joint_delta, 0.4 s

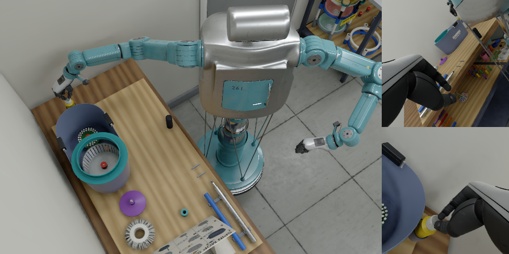R joints -45 39 82 74 55 -60 -3, 21 -812 252, 2 -4 -100, 42 -91 4, 0, tips 16 35 124, 17 54 126, 6 44 74. L joints 12 72 -40 110 125 -49 -88, 300 241 208, 1 -34 -94, -7 94 -34, 2, tips 15 -34 124, 16 -59 125, 6 -44 74. Torso joints 465. Base. Camera 979 -224 1775, -46 -1 -89, 2 100 -2

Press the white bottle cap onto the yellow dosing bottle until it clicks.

R504499495495499506497500t500507500i500497499m500500500 L500500500500500500500501t500500500i500500500m500500500 B500500500
